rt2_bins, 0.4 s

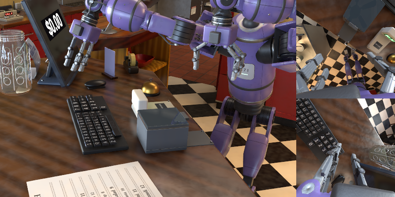R 630 -531 300, 33 -20 -92, 2 -97 22, 40. L 563 20 357, 0 0 -100, 0 -100 0, 128. Camera 1717 386 759, -81 -43 -39, -49 87 5

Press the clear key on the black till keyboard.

0 161 122 95 127 128 128 176 128 128 128 128 128 128 0
